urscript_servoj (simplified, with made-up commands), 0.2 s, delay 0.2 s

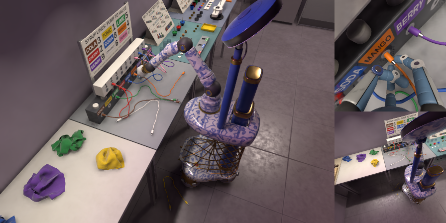R joints 13 35 14 104 -101 23 -102, 685 -94 922, 65 -31 -69, -76 -27 -60, 27, tips 0 29 101, 14 11 147, -14 10 147. Torso joints 497. Base. Camera -143 1226 2169, 27 -62 -74, -92 -39 -1
servoj([0.2239, 0.6119, 0.2415, 1.8221, -1.7562, 0.4004, -1.7816])
rq_move(207)
set_thumb([0.000, 0.029, 0.101])
set_index([0.014, 0.011, 0.147])
set_middle([-0.014, 0.010, 0.147])
set_torso([0.497])
set_base([0.000, 0.000, 0.0000])

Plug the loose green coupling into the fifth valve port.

servoj([0.2232, 0.6021, 0.2423, 1.8291, -1.7476, 0.4004, -1.7878])
rq_move(208)
set_thumb([0.000, 0.029, 0.102])
set_index([0.015, 0.009, 0.147])
set_middle([-0.015, 0.008, 0.147])
